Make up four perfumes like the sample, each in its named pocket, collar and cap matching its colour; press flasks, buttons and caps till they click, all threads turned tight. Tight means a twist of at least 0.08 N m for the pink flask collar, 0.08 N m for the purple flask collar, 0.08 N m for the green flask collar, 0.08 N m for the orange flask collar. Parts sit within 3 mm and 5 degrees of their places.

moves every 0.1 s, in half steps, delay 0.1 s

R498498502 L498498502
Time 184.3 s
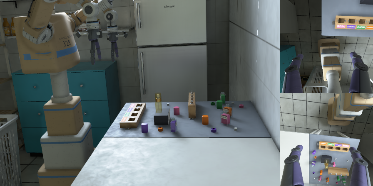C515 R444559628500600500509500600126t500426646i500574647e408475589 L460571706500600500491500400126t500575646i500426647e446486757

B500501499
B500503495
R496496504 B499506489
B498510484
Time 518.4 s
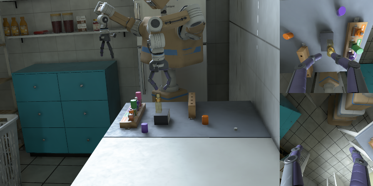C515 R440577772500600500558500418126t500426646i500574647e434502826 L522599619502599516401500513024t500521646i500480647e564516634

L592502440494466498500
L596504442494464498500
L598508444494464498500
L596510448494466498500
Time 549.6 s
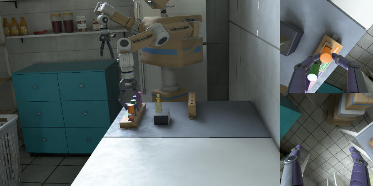C515 R440577773500600500558500418126t500426646i500574647e434503825 L481621619501600500409501458024t500520645i500479646e523537654

L506502504
L506496504
L506494504
L506492504
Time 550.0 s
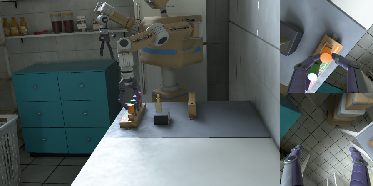C515 R440577772500600500558500418126t500426646i500574647e434503825 L481620619501600500409501458025t500520645i500479646e523537654

L506492504
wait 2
L506496504t500493498i500511497
Lt500499500i500501500
L506498504t500502500i500498500
Lt500504500i500496500
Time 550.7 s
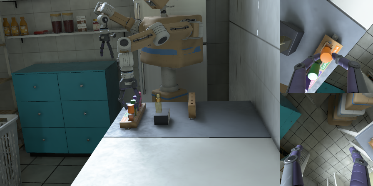C515 R440577773500600500558500418126t500426646i500574647e434503825 L481620619501600500409501458027t500522646i500478647e523536653

Lt500507500i500494500
Lt500507500i500494500
Lt500504500i500496500
L506490504
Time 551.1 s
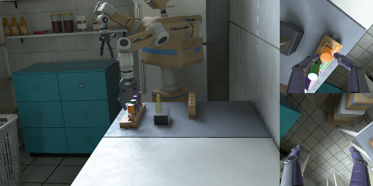C515 R440577772500600500558500418126t500426646i500574647e434503825 L481620619501600500409501458040t500529646i500472647e523537653

L506456504
L506418504t500506500i500494500
L506400504t500509500i500491500
L506404506e496446518
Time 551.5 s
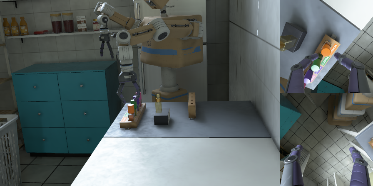C515 R440577772500600500558500418126t500426646i500574647e434503825 L481609618501600500409501458047t500532646i500469647e524531653

L506440506
L508474504
hold
hold
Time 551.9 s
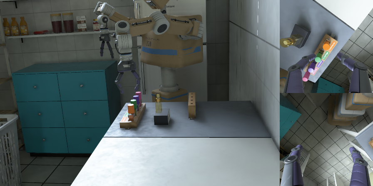C515 R440577773500600500558500418126t500426646i500574647e434503825 L481598619501600500409501458059t500538646i500463646e524523655

hold
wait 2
L506500504
hold
hold
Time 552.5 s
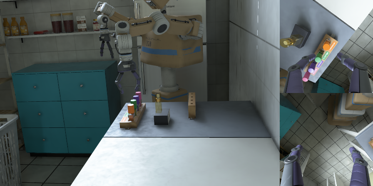C515 R440577773500600500558500418126t500426646i500574647e434503825 L481599619501600500409501458059t500538646i500462646e524523655

hold
hold
hold
hold
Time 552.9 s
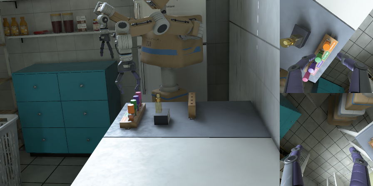C515 R440577773500600500558500418126t500426646i500574647e434503825 L481599619501600500409501458059t500538646i500462646e524523655

hold
hold
hold
hold
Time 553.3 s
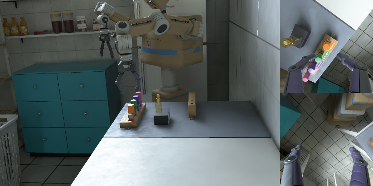C515 R440577773500600500558500418126t500426646i500574647e434503825 L481599619501600500409501458059t500538646i500462646e524523655

done
